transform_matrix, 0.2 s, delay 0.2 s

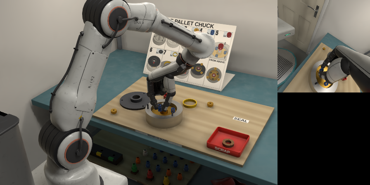R 524 -35 87, -11 0 -99, -2 100 0, 2, tips 21 49 176, 23 82 178, 9 63 91, -15 60 81, -31 59 73. Base. Camera -450 -595 776, 72 49 -49, 53 -85 -6
matrix: -0.993 -0.024 -0.114 0.524 -0.024 1.000 0.001 -0.035 0.114 0.004 -0.993 0.087; gripper: 0.002; thumb: 0.021 0.049 0.176; index: 0.023 0.082 0.178; middle: 0.009 0.063 0.091; ring: -0.015 0.060 0.081; little: -0.031 0.059 0.073
base: 0.000 0.000 0.000

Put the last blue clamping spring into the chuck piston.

matrix: -0.994 -0.022 -0.111 0.523 -0.023 1.000 0.000 -0.033 0.111 0.003 -0.994 0.082; gripper: 0.000; thumb: 0.022 0.055 0.175; index: 0.024 0.077 0.176; little: -0.030 0.059 0.073
